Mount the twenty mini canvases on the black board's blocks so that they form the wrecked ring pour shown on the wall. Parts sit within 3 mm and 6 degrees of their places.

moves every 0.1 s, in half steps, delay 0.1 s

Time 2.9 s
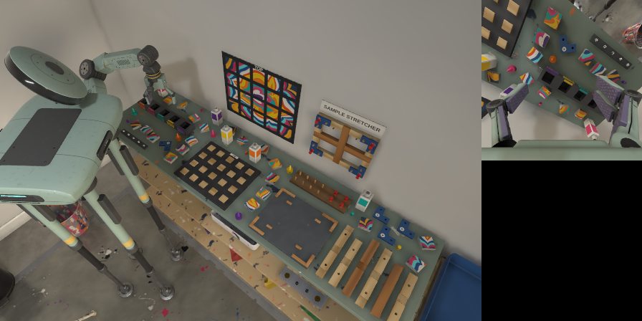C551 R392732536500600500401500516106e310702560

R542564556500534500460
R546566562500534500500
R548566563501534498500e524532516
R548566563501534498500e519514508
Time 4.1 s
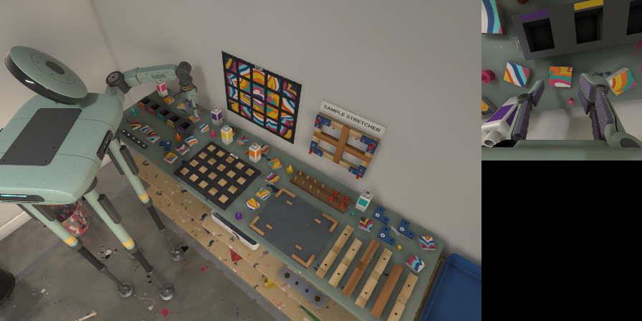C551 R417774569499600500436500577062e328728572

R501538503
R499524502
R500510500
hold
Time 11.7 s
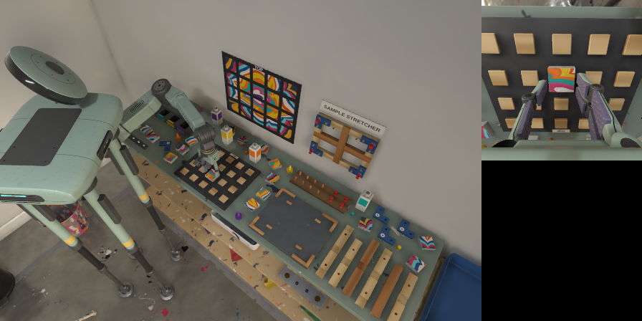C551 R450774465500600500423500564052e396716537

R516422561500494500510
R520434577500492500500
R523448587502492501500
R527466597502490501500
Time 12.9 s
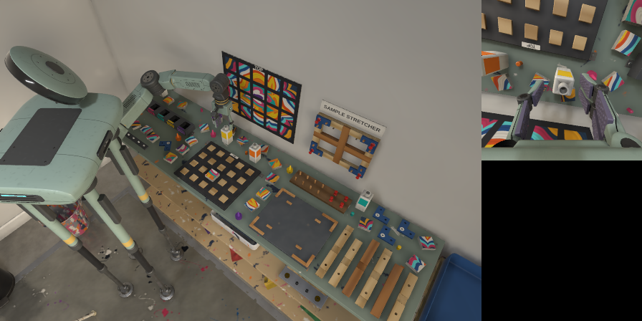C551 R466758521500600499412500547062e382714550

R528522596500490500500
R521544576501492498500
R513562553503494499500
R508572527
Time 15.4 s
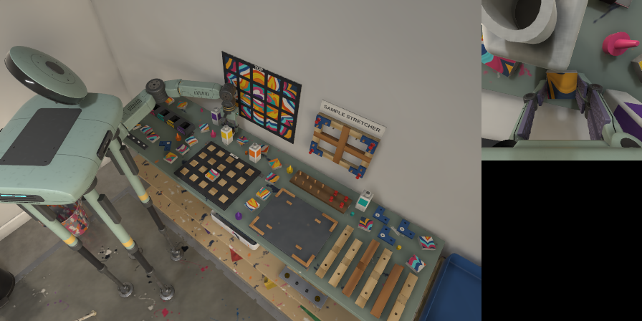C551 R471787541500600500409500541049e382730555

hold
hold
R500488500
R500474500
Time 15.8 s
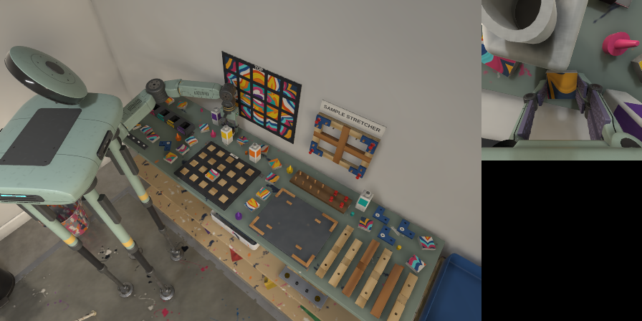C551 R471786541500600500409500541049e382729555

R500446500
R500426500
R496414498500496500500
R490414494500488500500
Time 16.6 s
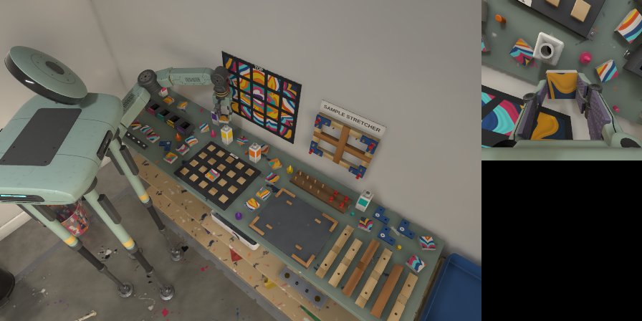C551 R462760537501600501403501523049e377716554

R409500442497462501500
R411502433497460501500
R417502427497460501500e456498519
R421502423499462502500e468504515
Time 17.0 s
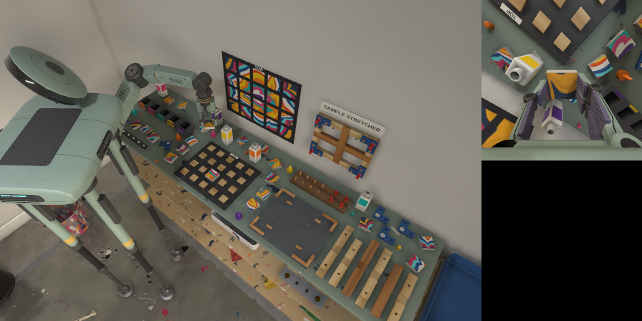C551 R443760524501600501400501495049e362710560

R425502418499462502500e478496506
R432500412498462504500e494502504
R440500404497460501500e509504499
R447502403497462501500e526510495
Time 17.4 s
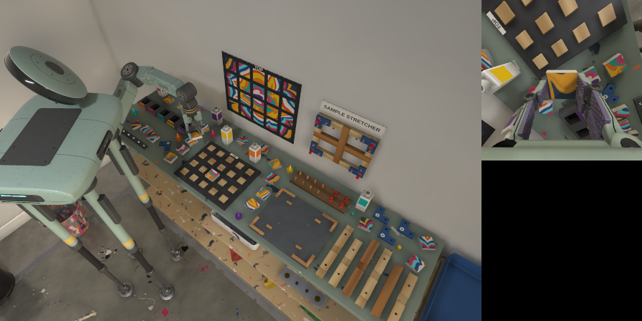C551 R428760507500600501406501467049e357710562

R452502401497462501500e536504486
R458504396497460501500e551508480
R468518398499462502500e561504473
R475536403499464502500e570516472
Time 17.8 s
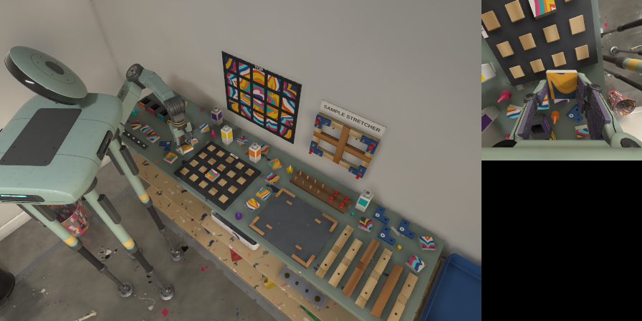C551 R419761486500600500419500442049e364711559

R483554426498464499500e557520476
R490566451498468499500e539518484
R495562474498482499500
R497550490498494499500
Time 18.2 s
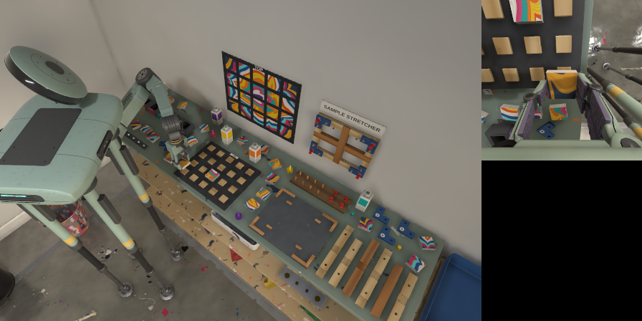C551 R415773472500600501435500424049e376713554

R500530500
R501516503
R500506500
hold
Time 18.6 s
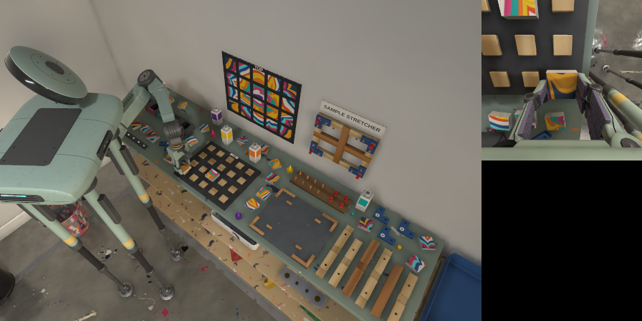C551 R415778472500600500435500424049e377716554

hold
hold
R500508500
R499516497500498500500
R499520497
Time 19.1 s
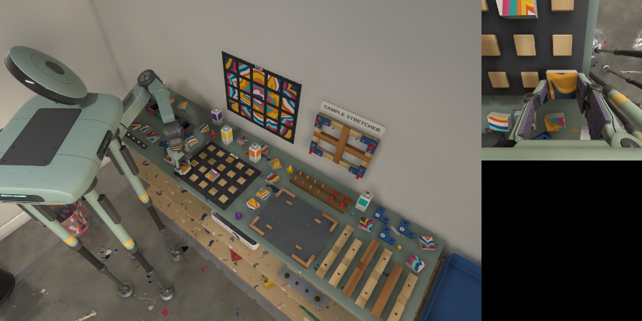C551 R415780472500600500435500424049e377716554

R500518500
R500516500
R500512500
R500508500
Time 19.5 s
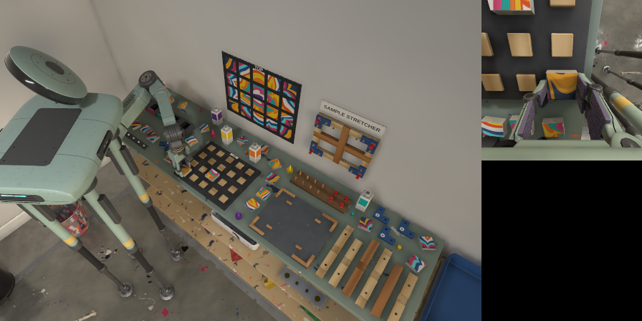C551 R415783471500600500436500423049e378717554

hold
hold
R500502500500500500510
R500502500500500500503
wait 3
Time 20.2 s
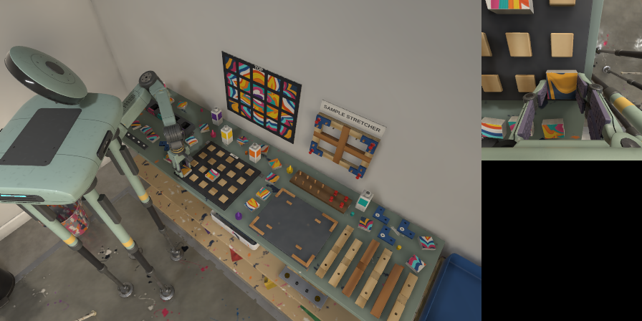C551 R415784471500600500436500423052e378718554

hold
hold
R500486500
R499472502
R500450511500502500500
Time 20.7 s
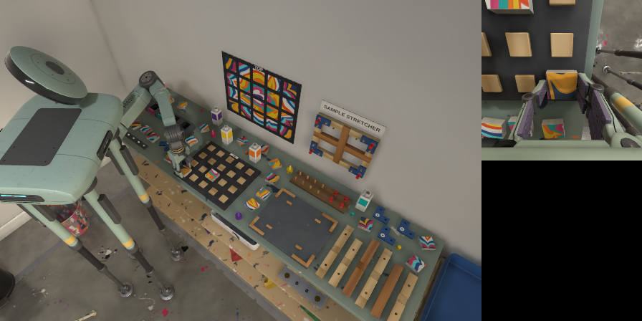C551 R415783471500600500436500423052e378717554

R503438525500502500506
R505450556500504500500
R504474586502508501500
R505492604500512500500
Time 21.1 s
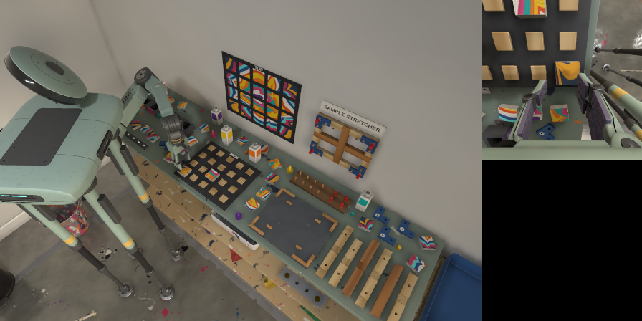C551 R415772477501600500434500424052e372714557

R508500609500512500500e427540546
R508502613502512501500e430540539
R507502615502512501500
R506500608502510501500
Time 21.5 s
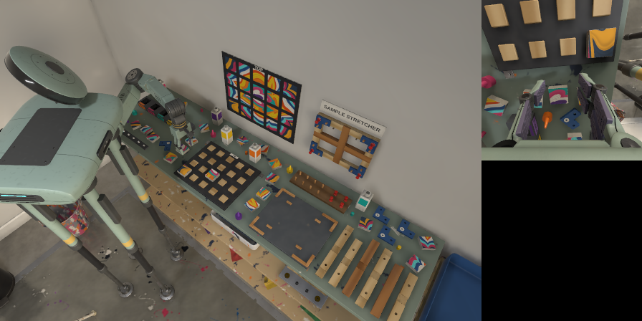C551 R417771500500600499428500430058e356722566

R505504604502510501500e439508516
R504516580502508501500e449490507
R505528552e468494504
R504538523503502499500
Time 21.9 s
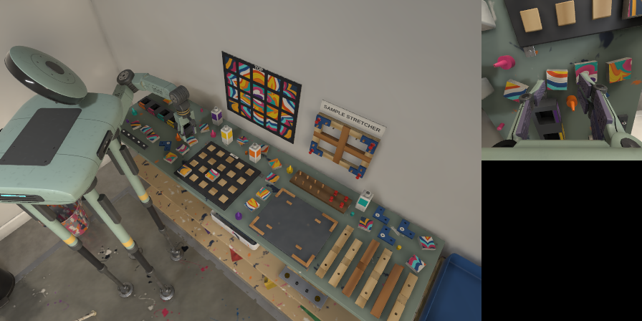C551 R418773521500600499423499436058e343724570

R501542507
R499532502500500500500
R500518500
hold
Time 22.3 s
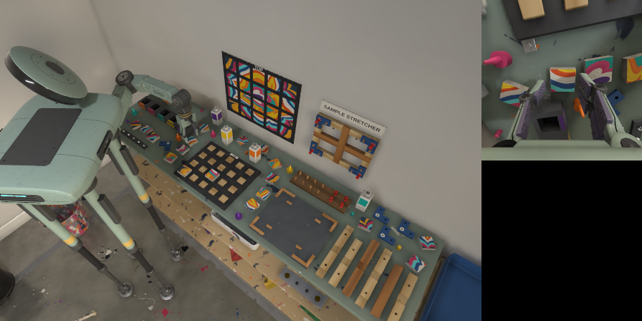C551 R418780524500600500423500436058e342727571

hold
hold
R498508499
R498516499
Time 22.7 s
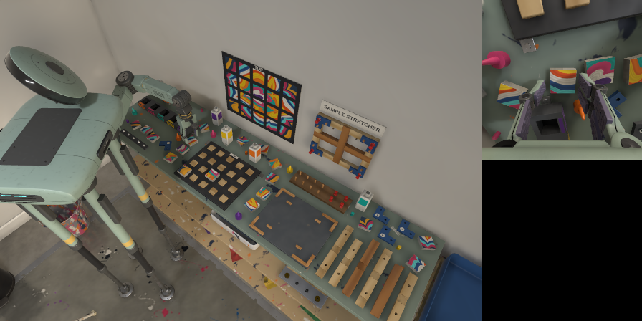C551 R418781524500600500423500436058e342728571

R500522500
R500520500
R500514500
R500510500500500500484
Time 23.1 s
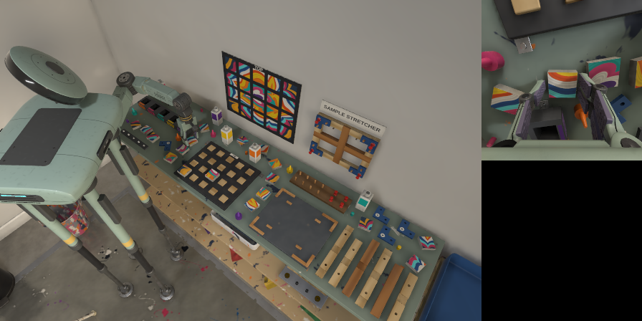C551 R418785524500600500423500436058e342729571

hold
R500504500
hold
hold
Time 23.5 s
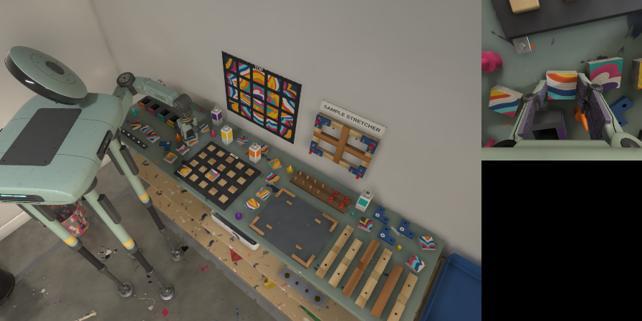C551 R418786524500600500423500436050e342730572

hold
R500502500500500500492
hold
hold
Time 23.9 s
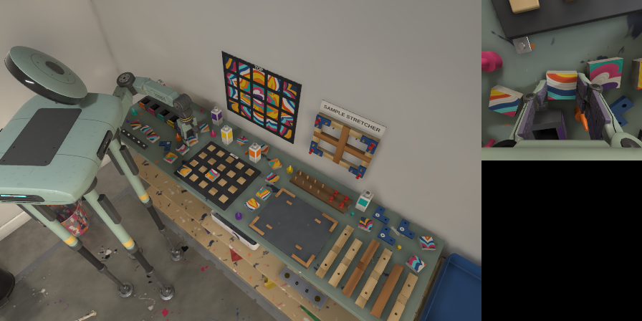C551 R418786524500600500423500436049e342730572

R500490500
R500476500
R502448496500490500500
R505430487500480500500
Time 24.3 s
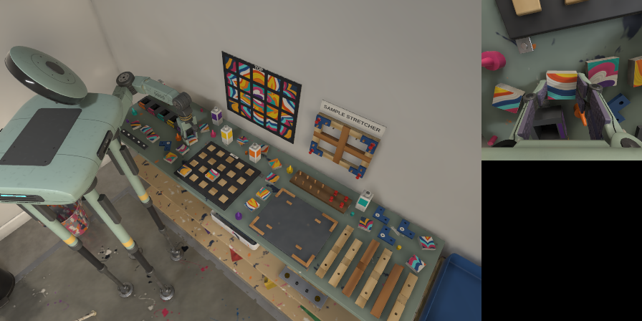C551 R418781524500600500425500434049e342727571

R508438471500472500500
R514456454500466500500
R516478444500462500500
R518494440500462500500
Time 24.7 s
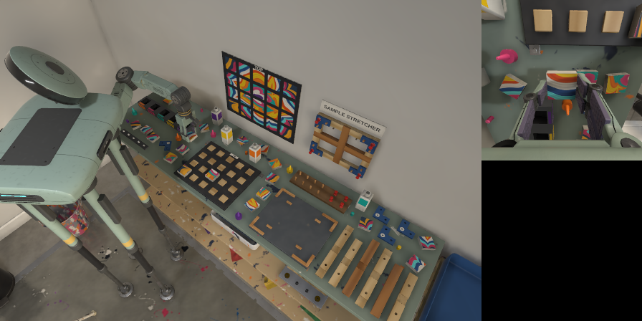C551 R420771517500600500439500421049e345720569

R519500438500462500500
R519500438498462499500e547482480
R518500440498462499500e554508485
R518502440500462500500e556510484
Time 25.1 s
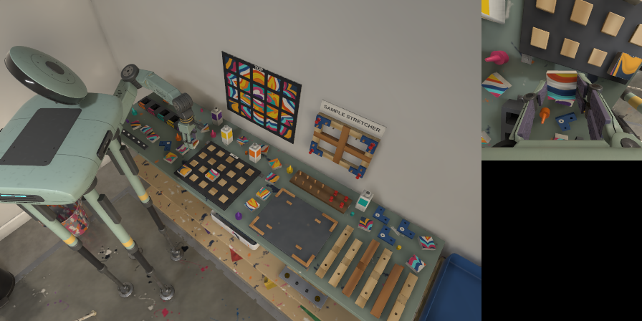C551 R424771504500600500464500407049e355714564

R518502440500462500500e553494476
R519500438500462500500e554498474
R519498438500462500500e557512476
R518500440498462499500e553502472
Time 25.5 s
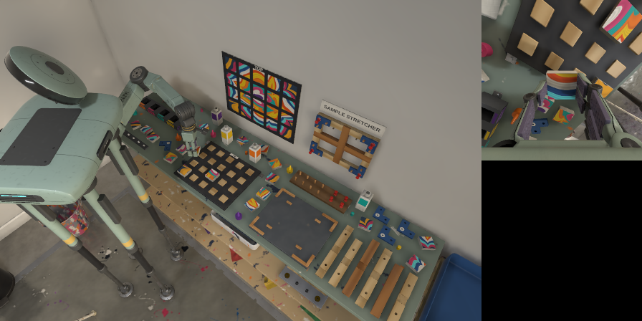C551 R428771491500600500491500400049e367714559

R518500440500462500500e543482468
R518500440500462500500e548496466
R519500438500462500500e554514468
R519500438498462499500e549506464
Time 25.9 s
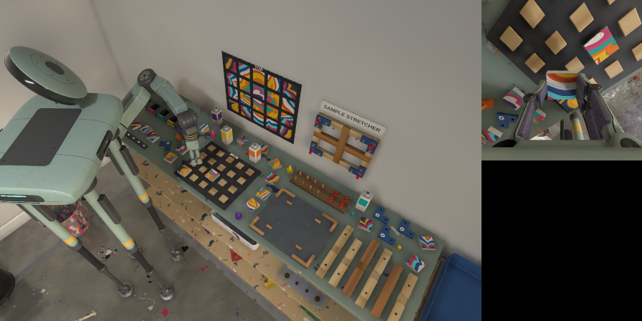C551 R432771476499600500523500403049e381715550

R518500440501462498500e543488459
R518498440501462498500e544500460
R519500438498462499500e549516459
R519502438498462499500e543508457
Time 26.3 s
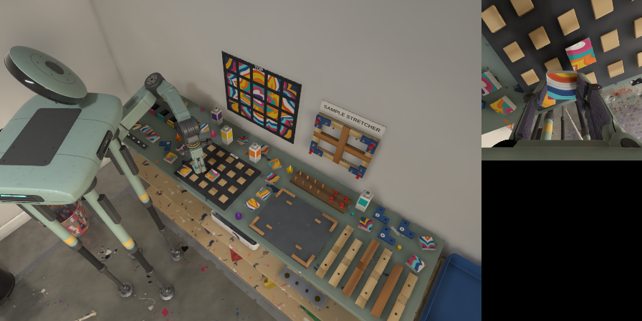C551 R435771465500600500546500411049e388714544

R517500442500462500500e536492454
R516500446500462500500
R513508458500464500500
R509518473501470498500e520514482
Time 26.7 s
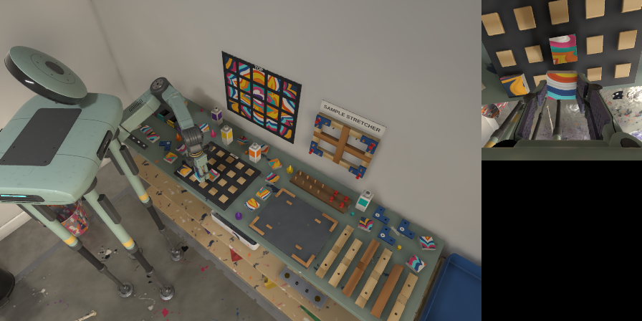C551 R439771453499600500569501427049e397714534

R503528488499482497500e519540497
R500534496e513542505
R500528500e505522504
R500514500500500500500
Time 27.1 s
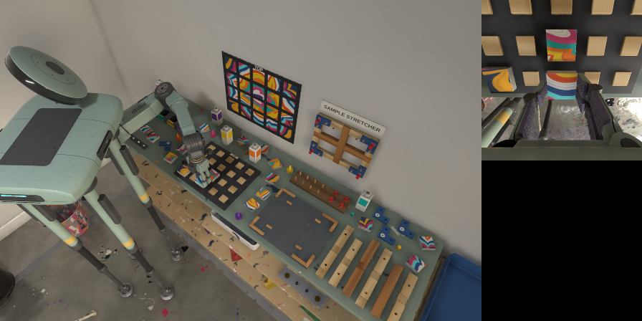C551 R440777450500600500576500435049e400719532

R500506500
hold
hold
hold
R499508502
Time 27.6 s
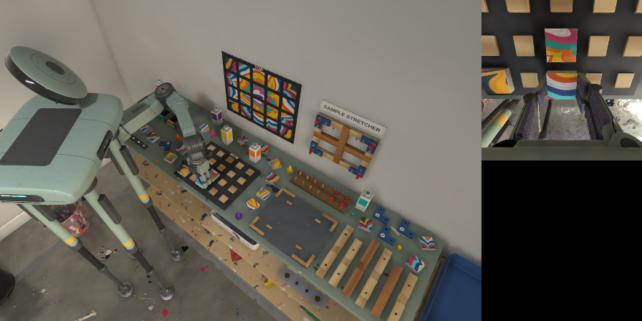C551 R440779450500600500576500436049e401720532

R499514502
R499518502
R500518500
R500516500
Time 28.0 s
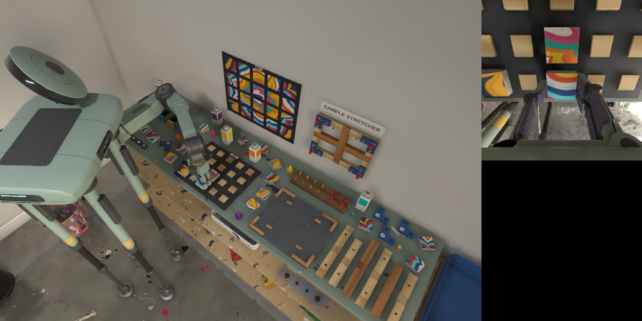C551 R440781451500600500576500435049e401721532

R500512500
R500506500
hold
hold
R500502500500500500510
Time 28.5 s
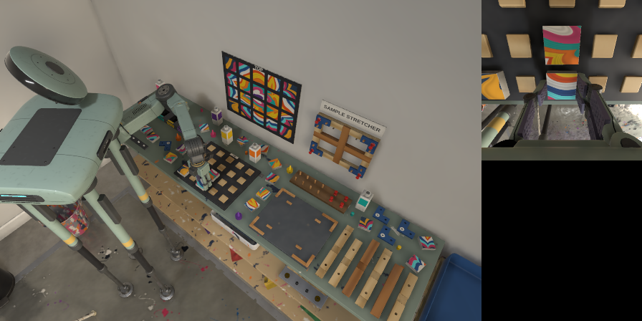C551 R440783451500600500576500435049e401722533

R500502500500500500503
hold
hold
hold
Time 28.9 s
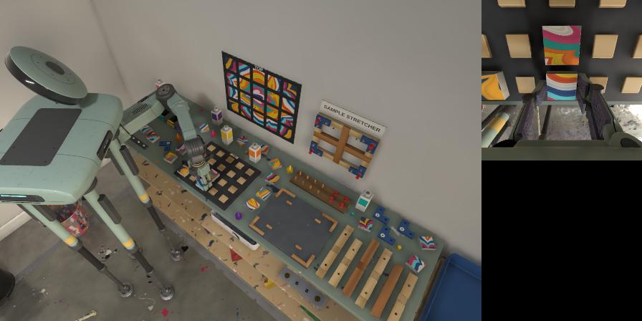C551 R440784451500600500576500436052e401722533

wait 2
R500488500
R499474502
R498452510
R499440523500504500500
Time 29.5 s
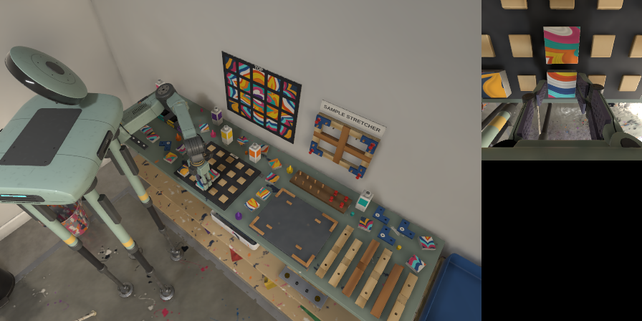C551 R439781451500600500576500435052e401721533

R498450553500510500500
R495474580500514500510
R492492600501516503500e449518568
R492498605501518503500
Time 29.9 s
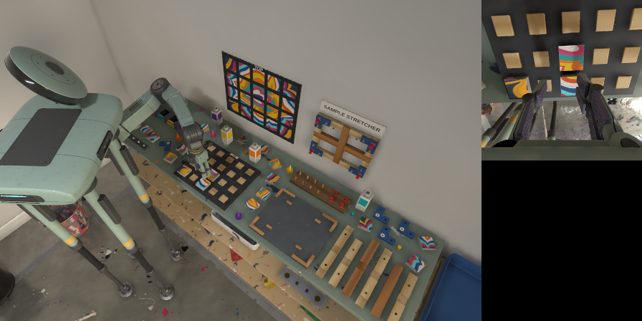C551 R439771461501600500572499431052e394717540

R493500607500520500500
R493500607500520500500
R492502611502520501500
R492502609502520501500
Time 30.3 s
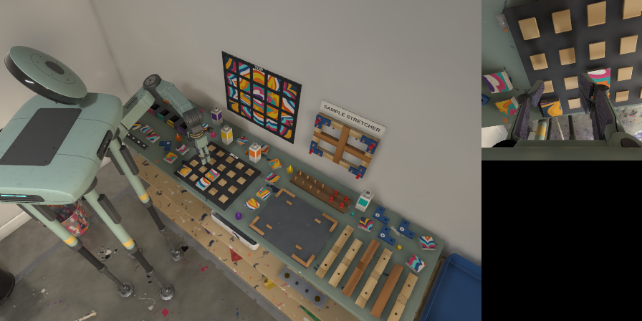C551 R437771484500600499562499421062e381722554

R493500607502520501500e440528542
R493500612500522500500e431508537
R494500610500522500500e428486529
R493500607502520501500
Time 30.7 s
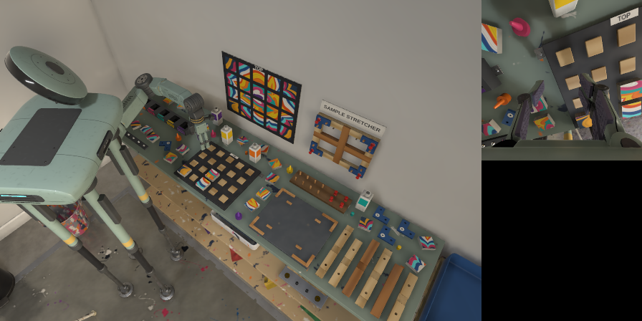C551 R436771507500600499549499413062e366726563

R491500607502520501500
R492502609500520500500
R493500607501520498500e449496514
R492504598503518499500e454480507
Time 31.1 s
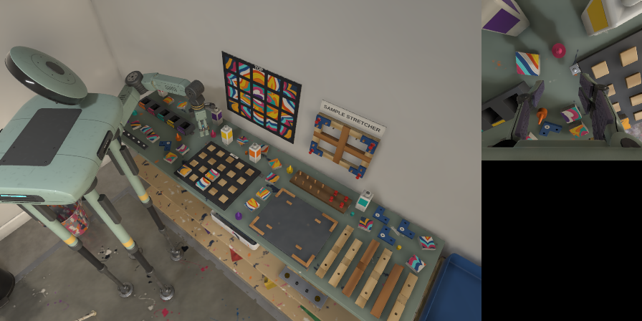C551 R434771530500600499535499406062e354726568

R494514573502512501500
R497530549502508501500
R499540523
R499542508
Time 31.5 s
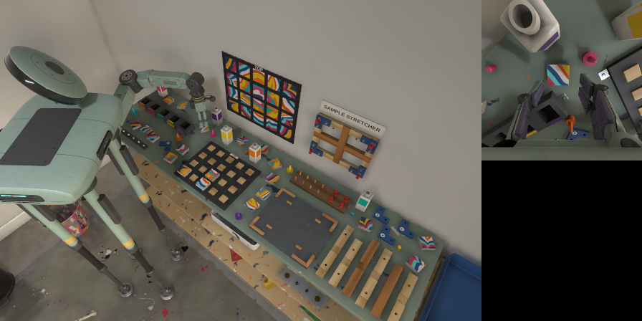C551 R433774547500600500526500403062e347726570

R501530498
R501518498
hold
hold
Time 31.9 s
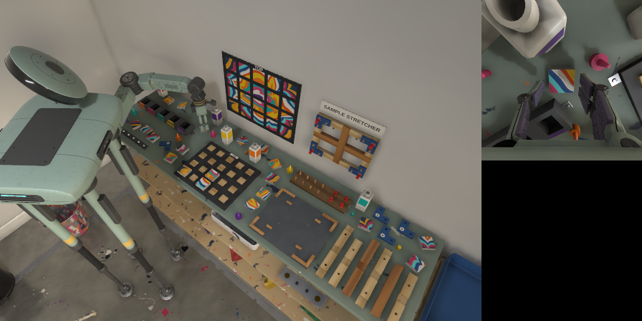C551 R433781548500600500525500403062e346729571

hold
R500508500
R502516501
R502520501
R500518500
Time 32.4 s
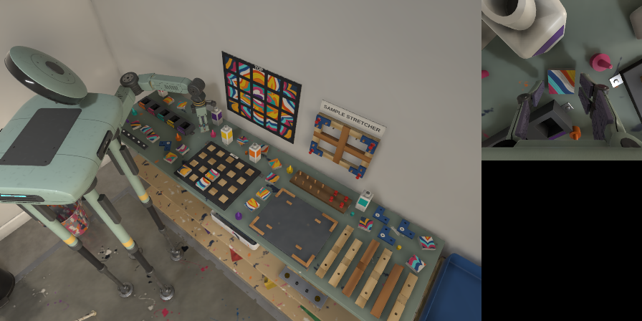C551 R433783548500600500526500403062e346730571

R500516500
R500510500498500499480
R500506500
R500504500500500500500
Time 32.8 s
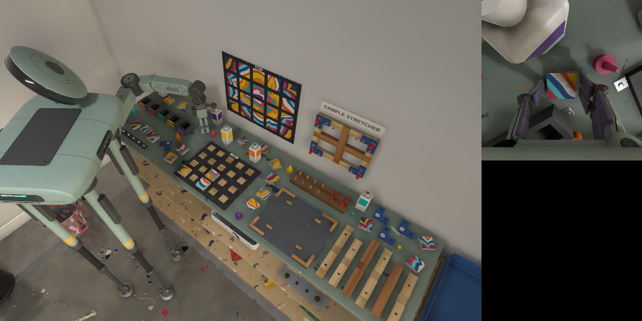C551 R433786548500600500525500403062e346731571

hold
hold
hold
hold
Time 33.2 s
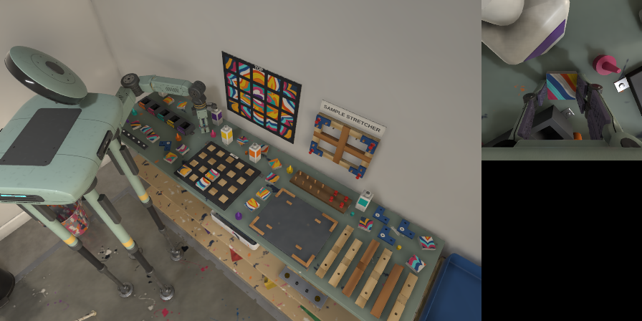C551 R434787548500600500525500403049e346731571

R500500500500500500492
hold
hold
R500488500
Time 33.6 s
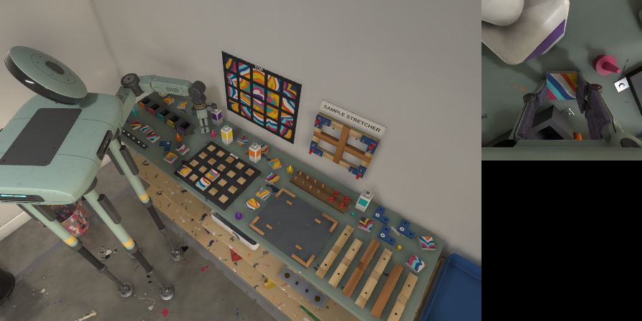C551 R434787548500600500525500403049e346731571

R499472497500504500500
R500448483500516500500
R503432467500526500500
R509438441500534500500
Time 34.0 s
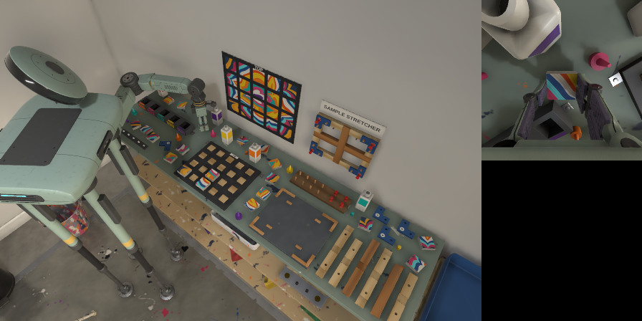C551 R433781546500600500521500402049e347729570

R513458421500536500500
R521480411500538500500
R529494408499538502500e561502482
R536502411499538502500e570506477
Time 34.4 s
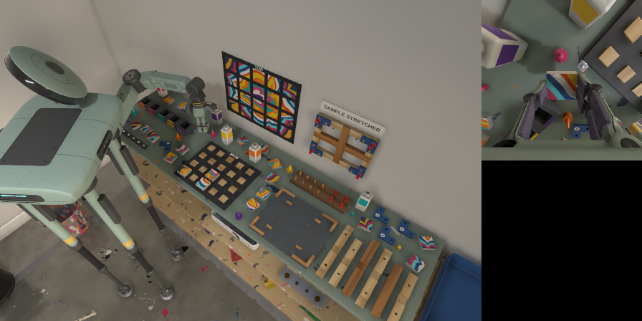C551 R436771531500600500494500400049e354724567

R542502413500538500500e572502471
R548500418498538499500e574502466
R554500420498538499500e577504460
R557500428500538500500e574506457
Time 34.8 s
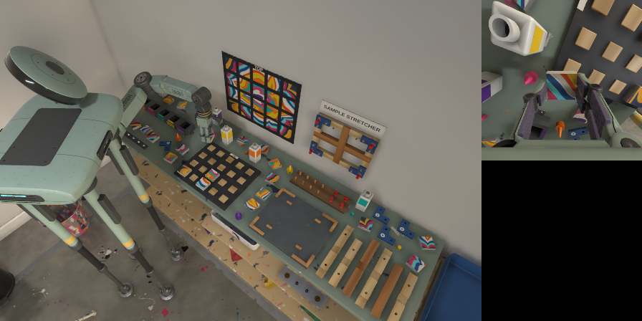C551 R445771513499600500467500406049e370724561

R559502435501538498500
R547510452499536497500
R531518472499530497500
R515528489498518499500
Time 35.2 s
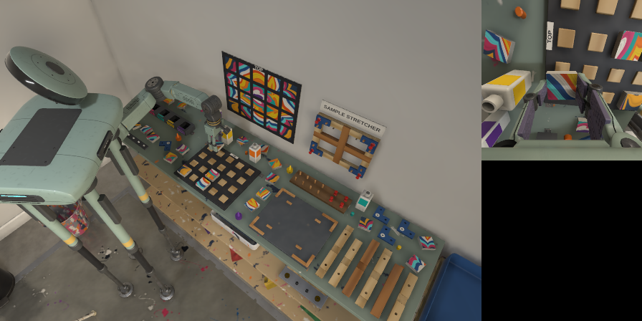C551 R456772499499600500442500418049e385725552

R506534496500506500500
R502528501
R500516500
R499506502
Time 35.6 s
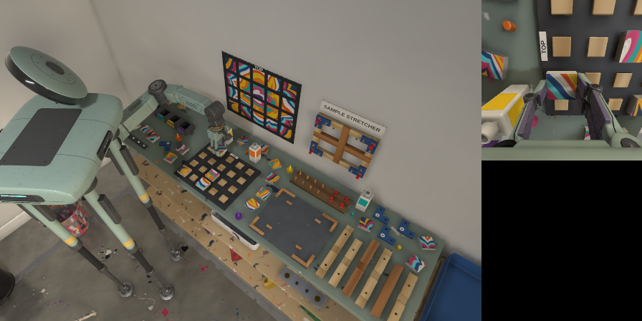C551 R458778497500600500436500423049e387729551

hold
hold
hold
R500506500
R498514499500502500500
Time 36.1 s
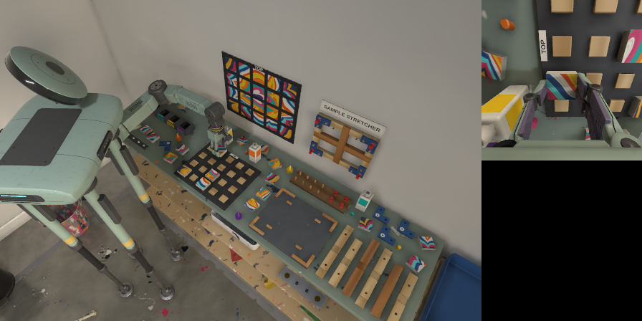C551 R458779498500600500436500423049e387729551

R498520499
R500518500
R502516501
R500512500
